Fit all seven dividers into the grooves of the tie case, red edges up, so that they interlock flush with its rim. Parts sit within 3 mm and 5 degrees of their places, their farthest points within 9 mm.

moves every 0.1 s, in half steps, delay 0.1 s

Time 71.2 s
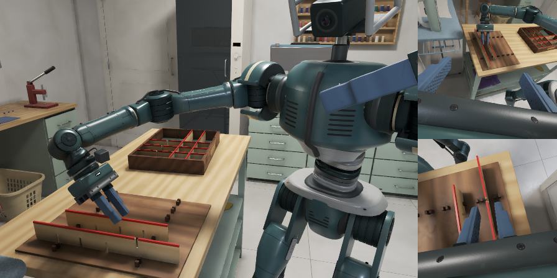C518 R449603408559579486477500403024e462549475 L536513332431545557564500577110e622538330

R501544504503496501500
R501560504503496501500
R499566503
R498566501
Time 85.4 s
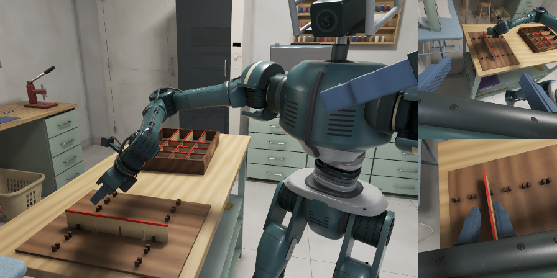C518 R425604432433573514521500598023e462551499 L536513332431545557564500577110e622538330

R501538497504504501500
R501554497
R502560499
R502558499
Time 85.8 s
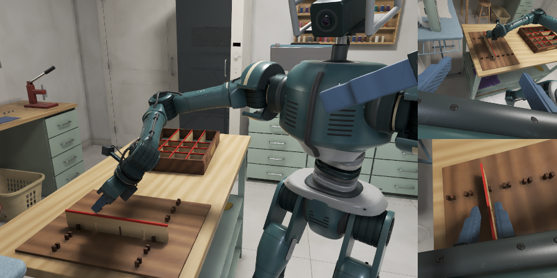C518 R425611432433573517522498597023e462554496 L536513332431545557564500577110e622538330

R502554499500500500500
R502540499
R502528499
R500512500
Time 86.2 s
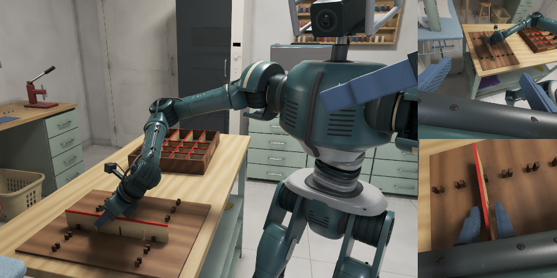C518 R425621432433573517523498597023e463559494 L536513332431545557564500577110e622538330

hold
R500500500
R500500500500500500477
hold
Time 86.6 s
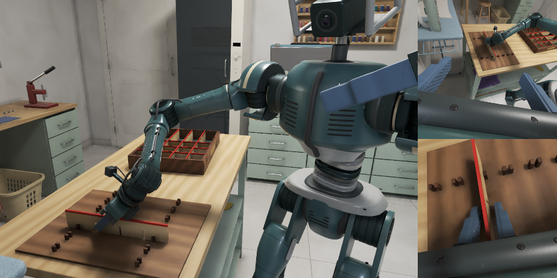C518 R425624432433573517522498597023e463559494 L536513332431545557564500577110e622538330

hold
hold
hold
hold
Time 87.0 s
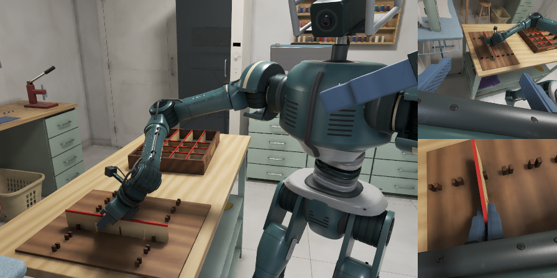C518 R425624432433573517522498597003e463559494 L536513332431545557564500577110e622538330

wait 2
R500480500
R500456500
R500428500
R501412504
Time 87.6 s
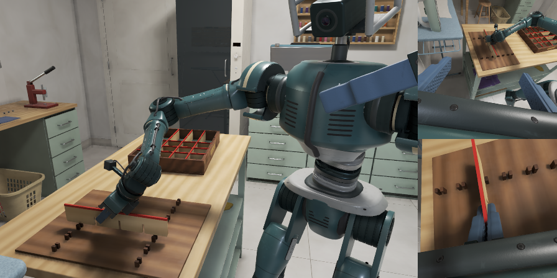C518 R425617432433573517522498597003e463558495 L536513332431545557564500577110e622538330

R505412528e498458537
R512424555
R516444583
R520466603500500500500
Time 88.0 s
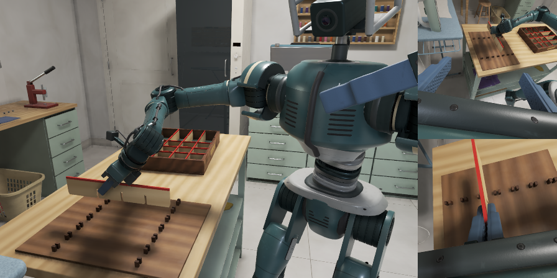C518 R427599440433573517522498597003e463549503 L536513332431545557564500577110e622538330

R521482611500498500500
R522492615
R524500619500500500500
R522504621
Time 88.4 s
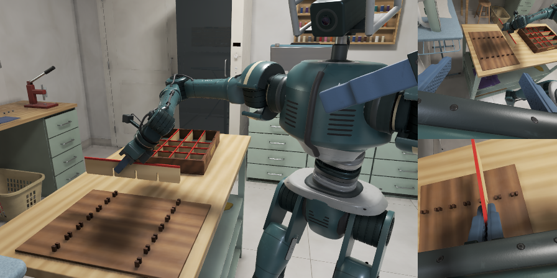C518 R432596465433573516521499598003e472543527 L536513332431545557564500577110e622538330

R522504619500500500500
R522504621e604456587
R522502621500498500500e618456578
R524504621e621450562
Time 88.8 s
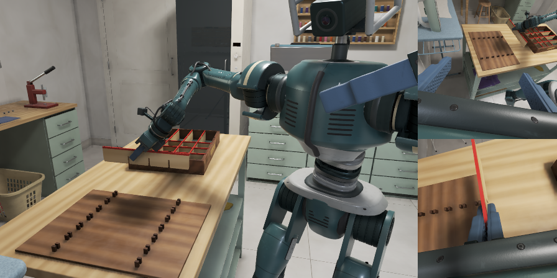C518 R436597492433573515521499598003e492533549 L536513332431545557564500577110e622538330

R525504623e622450547
R522502621501500502500e619452533
R524502625e611454517
R525502623e599456506
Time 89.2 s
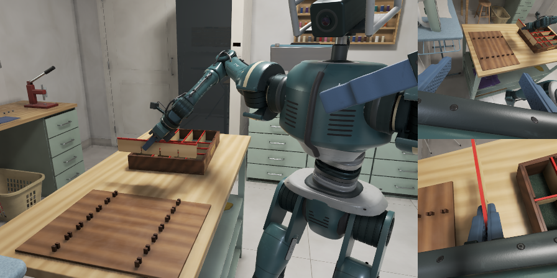C518 R441598518433573514520499598003e518523560 L536513332431545557564500577110e622538330

R523502623500500500500e586460498
R522502621e569464491
R524504621498498501500
R524502619
